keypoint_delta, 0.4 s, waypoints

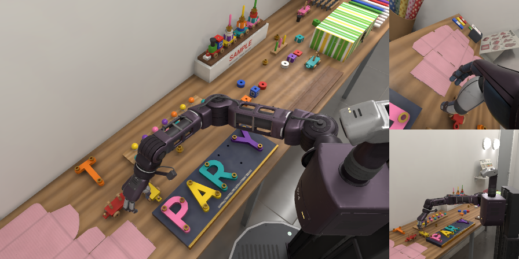R -173 857 378, 2 100 -1, -68 1 -73, 42, tips 12 12 105, 20 66 106, 6 67 105, -9 34 55, -18 33 50. Base. Camera 994, 0 79 61, 100 1 0

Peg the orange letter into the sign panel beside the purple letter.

R502499502497500497504499503t500500500i500500500m500500500l500500499 B536521497
